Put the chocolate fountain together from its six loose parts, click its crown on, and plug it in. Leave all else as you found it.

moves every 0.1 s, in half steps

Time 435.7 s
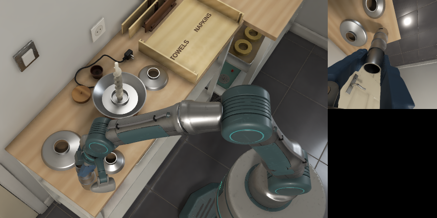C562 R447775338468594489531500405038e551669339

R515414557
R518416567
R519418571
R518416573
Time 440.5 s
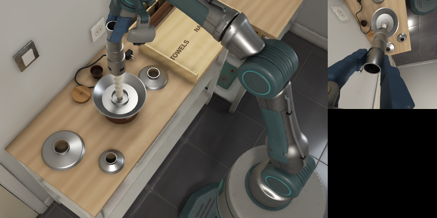C562 R470711418468594490531500405038e565667368

hold
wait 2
R503498499
R503500499
R503504499
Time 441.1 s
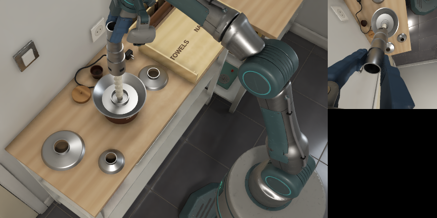C562 R470711418467594490531500405038e565667368

R503508499
R503510499
R503512499
R503512497
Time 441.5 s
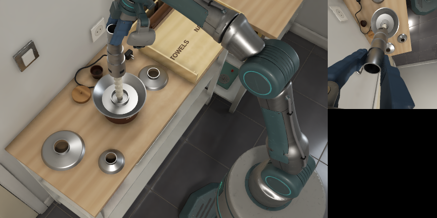C562 R470715419467594490531500405038e565667368

R503512497
R503514497
R503518499
R503526499
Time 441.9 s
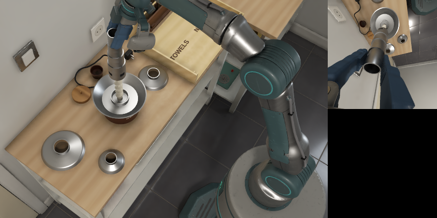C562 R470719418467594490531500405038e566666367

R503536499
R503548497
R503558497
R503566497
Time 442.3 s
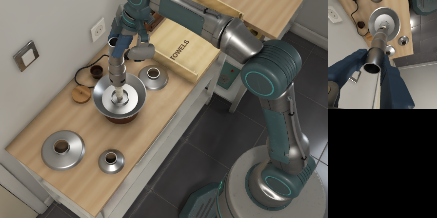C562 R470731418467594490531500405038e566666367

R503568497
R503568499
R503566499
R504562499
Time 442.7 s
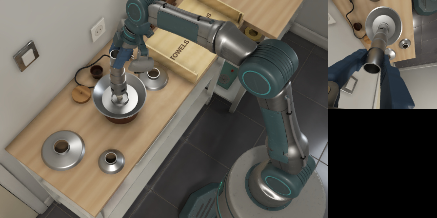C562 R469747419467594490531500405038e565667368

R505556497
R503544497
R503534497
R503526499
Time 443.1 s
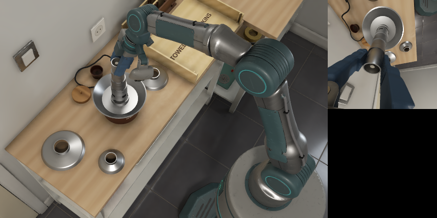C562 R470757418467594490531500405038e563668369

R503522499
R503518499
R503516499
R503514497
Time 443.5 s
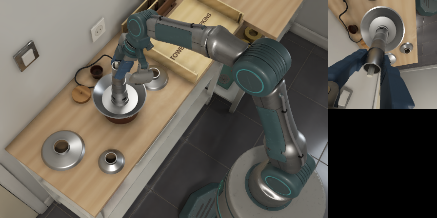C562 R470762419467594490531500405038e562669370

R503510497
R503506497
R503502499
R503500499
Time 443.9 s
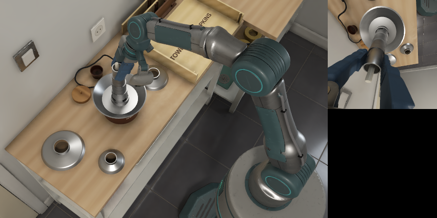C562 R470764419467594490531500405038e562669371

hold
hold
R501498498500500500540
R501498498500500500540
R503498499500500500540
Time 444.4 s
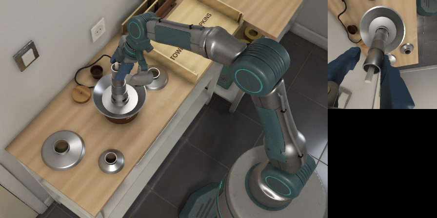C562 R470764419467594490531500405067e561670371

R503498499500500500528
hold
hold
R501494496
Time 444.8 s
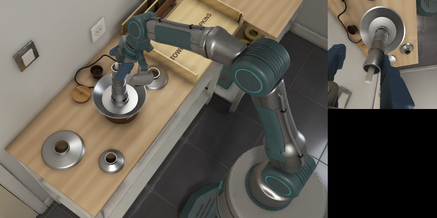C562 R470764419467594490531500405082e561670371

R502490494
R502474494
R503454492
R492442485499500502500
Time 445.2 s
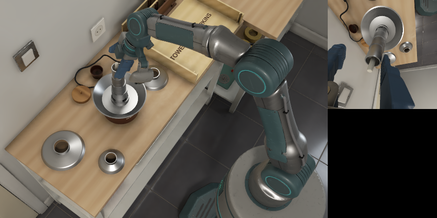C562 R470757418467594490531500405082e563668369

R480446472499500504500
R461470458499502508500
R447504443498502512500
R441534435497502516500
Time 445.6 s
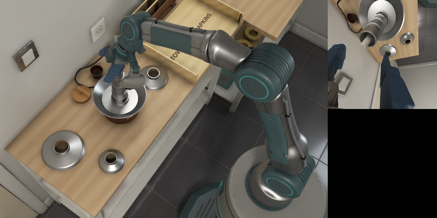C562 R460754408461591489530501404082e562667366

R441556435496504520500
R447568435496506520500
R451576437494508519500
R452578438494508519500
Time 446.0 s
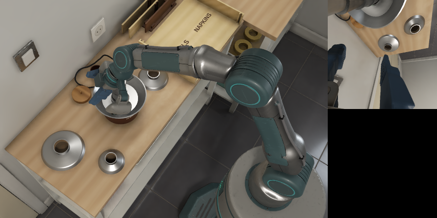C562 R448769394448585488525501403082e557669363

R452580441495508519500
R453580442495508519500
R452582443495506519500
R453580446495506519500
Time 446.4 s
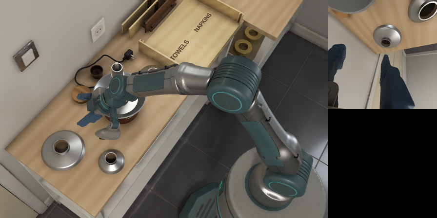C562 R437787382437577488520501402082e547675362

R456578449496506518500
R457576452496508518500
R458574455497506518500
R462566461497506516500
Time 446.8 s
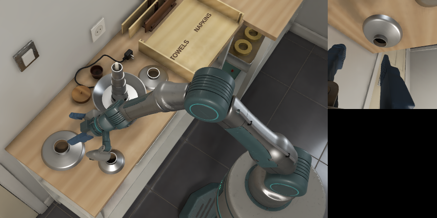C562 R427803371428568489516500401082e535685360

R472548471498504512500
R483530479499502508500
R495512493
hold
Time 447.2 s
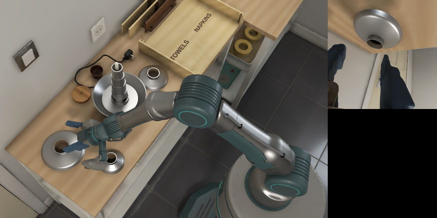C562 R423809368424565490514500401082e528692358

R504498501500500502500
hold
hold
R502496500
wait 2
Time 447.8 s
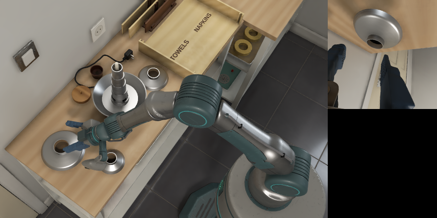C562 R423809368424564489514500401082e528692359

hold
hold
R504496501
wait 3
R496506499
R490514499
R480526497
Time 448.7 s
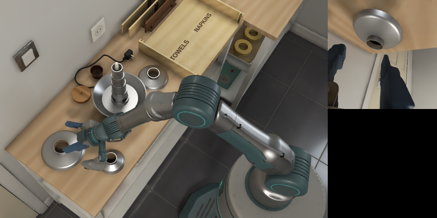C562 R422811368424564489514500401082e527694359

R474530498
R474534498
R476532498
R480526497
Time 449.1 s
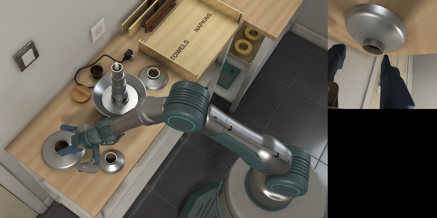C562 R416818367424564489514500401082e522701359

R486518498
R492510499
R496504501
hold
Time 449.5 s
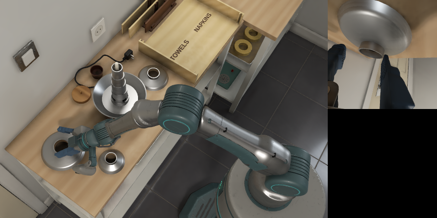C562 R413822367424564489514500401082e519705359

hold
hold
R504498501500500500460
R502498500500500500460
R502498500500500500460
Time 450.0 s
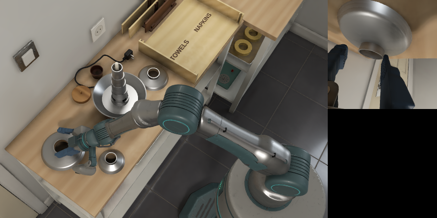C562 R413822367424564489514500401071e519705359

R502496500500500500460
R504496499500500500490
R504496499500500500490
R504492501500500500490
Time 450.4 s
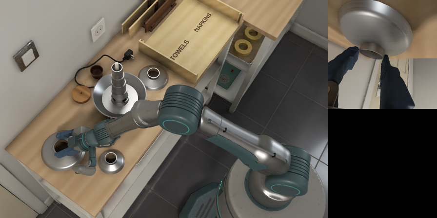C562 R413822367424565490514500401058e519705359

R502484500
R506468503
R510448503
R519426509
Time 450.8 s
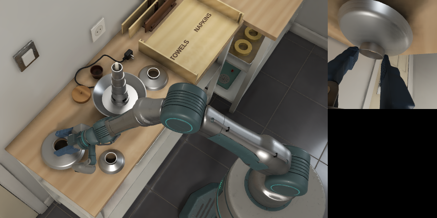C562 R413816367424565489514500401058e522701358

R528412516
R537406524
R545406527
R550406530
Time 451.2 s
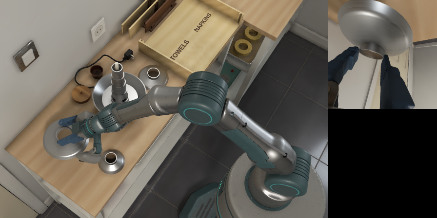C562 R421797372424565490514500401058e533687359

R550406530
R550406530
R550406530
R550406530500500502500
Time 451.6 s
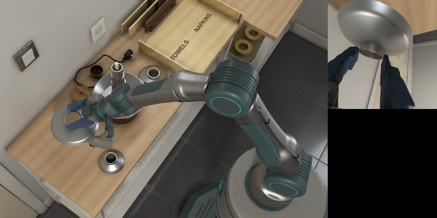C562 R431778378424565490514500401058e548674359

R548406529
R548406529
R548406529
R550406529
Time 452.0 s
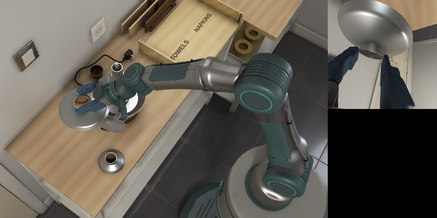C562 R441758384424564490514500401058e563665357

R548406529
R548408531
R548412533
R549422541
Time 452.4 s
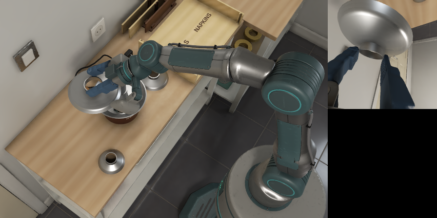C562 R452740391424564490514500401058e576659354

R549440553
R547464569
R545486581
R541504579
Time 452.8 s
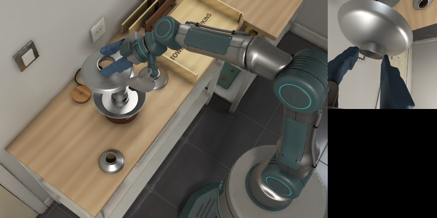C562 R462732405424564489514500401058e581658356

R533514565
R524520544
R513522522
R507514505
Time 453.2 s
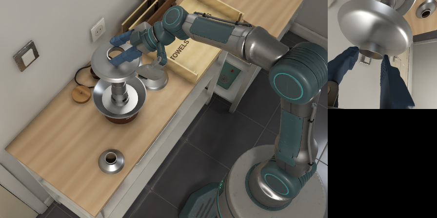C562 R467736416424564489514500401058e580659361

R504504499
hold
hold
hold
hold
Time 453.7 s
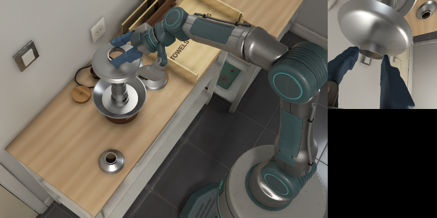C562 R467737416424564489514500401058e580660361

hold
hold
R501498496
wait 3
R500498498
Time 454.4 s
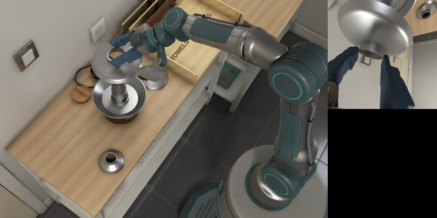C562 R467737416424564489514500401058e580660361

R498504498
R499516496
R499530496
R501548496
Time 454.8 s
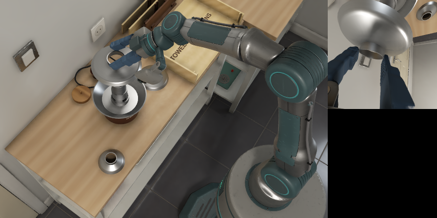C562 R466742415424564489514500401058e578660362

R502562498
R502568498
R502570498
R502568498
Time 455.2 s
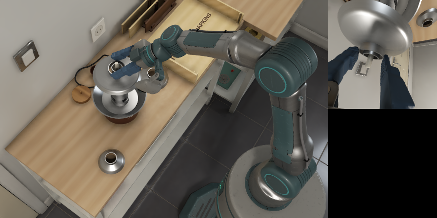C562 R466758415424564489514500401058e574663367

R505566497
R505558497
R502548498
R502532498
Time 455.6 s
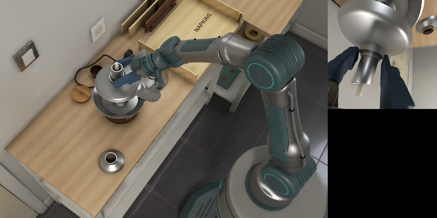C562 R466770415424564489514500401058e569667372

R502518498
R503506496
hold
hold
hold
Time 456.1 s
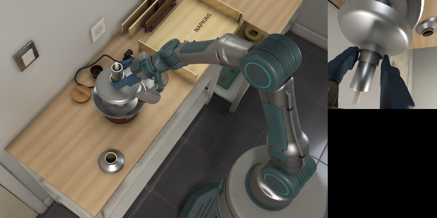C562 R466772415424564489514500401058e567668373

hold
R502498498
R502500498502502498500
R502504498
R500506498
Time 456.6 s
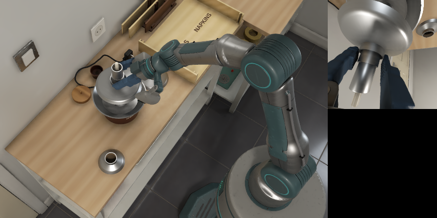C562 R466773415425565491513501401058e567668373

R502512498
R502518498
R502524498
R502528498
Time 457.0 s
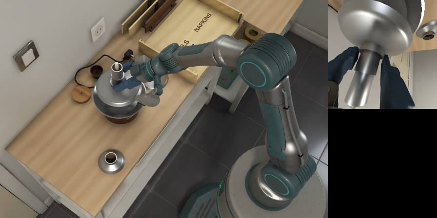C562 R466778415424565491513501401058e565669374

R502530498
R502530498
R502526498
R503520496
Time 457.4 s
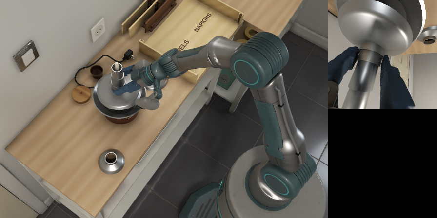C562 R466784416424565491513501401058e562672377

R503512496
R502506498
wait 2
R501498496500500500524
hold
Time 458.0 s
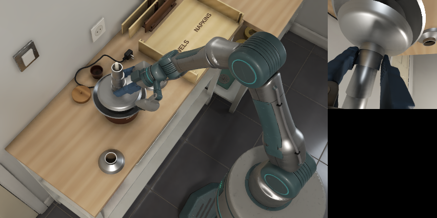C562 R466786416424565490513501401058e561673378

hold
hold
hold
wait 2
R504494499
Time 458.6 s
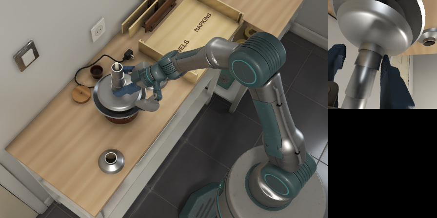C562 R466786415424565490513501401082e561673378

R510488497
R525474497
R538462499
R554456506
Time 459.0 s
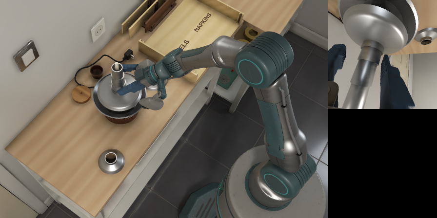C562 R471781415424565491513501401082e566670376

R563458513500504500500
R565480529500510500500
R559508542500514500500
R552538556500518500500
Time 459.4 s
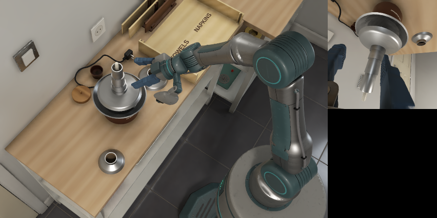C562 R484778421424565495507501400082e574666375

R547556564500522500500
R545564568500524500500
R546562568500524500500
R545564566500524500500
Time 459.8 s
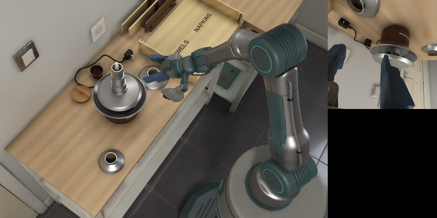C562 R494791436424564508490500400082e573672386

R544564566502526500500
R541562563502524500500
R537556554500520500500
R528542541500516500500
